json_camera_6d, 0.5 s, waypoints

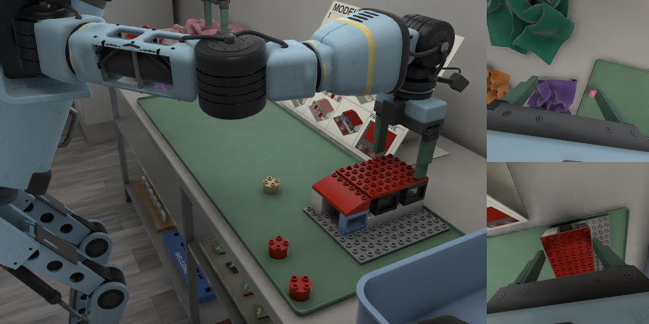R 274 -7 805, 0 87 50, 45 44 -77, 91. L -82 -412 1384, 0 87 49, 44 44 -78, 110. Base. Camera 490, 0 -87 -50
{"right": {"position": [0.274, -0.007, 0.805], "rotation": [0.891, -0.227, 0.392, 0.453, 0.442, -0.774], "gripper": 0.091}, "left": {"position": [-0.082, -0.412, 1.384], "rotation": [0.898, -0.218, 0.382, 0.440, 0.444, -0.780], "gripper": 0.110}, "base": [0.000, 0.000, 0.000]}

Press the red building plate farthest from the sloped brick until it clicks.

{"right": {"position": [0.273, 0.005, 0.812], "rotation": [0.891, -0.225, 0.394, 0.453, 0.419, -0.787], "gripper": 0.070}, "left": {"position": [-0.082, -0.412, 1.383], "rotation": [0.898, -0.219, 0.382, 0.440, 0.444, -0.780], "gripper": 0.110}, "base": [0.000, 0.000, 0.000]}
